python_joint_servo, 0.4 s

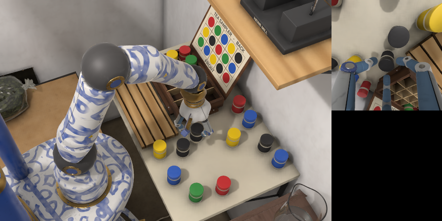R joints 45 13 34 127 -14 35 -89, 436 -91 934, 12 -3 -99, 4 100 -3, 49, tips 0 -32 146, 28 16 146, -28 16 146. Torso joints 520. Base. Camera -131 -556 2054, 39 42 -82, 74 -67 1
arm.servo_j([0.783, 0.233, 0.595, 2.214, -0.237, 0.614, -1.557])
arm.gripper.move(0.049)
arm.move_thumb(0.000, -0.032, 0.146)
arm.move_index(0.028, 0.016, 0.146)
arm.move_middle(-0.028, 0.016, 0.146)
torso.move(0.520)
base.move(0.000, 0.000, 0.000)

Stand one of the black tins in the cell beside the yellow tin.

arm.servo_j([0.751, 0.275, 0.567, 2.223, -0.291, 0.570, -1.501])
arm.gripper.move(0.036)
arm.move_thumb(0.000, -0.026, 0.146)
arm.move_index(0.022, 0.012, 0.146)
arm.move_middle(-0.022, 0.013, 0.146)
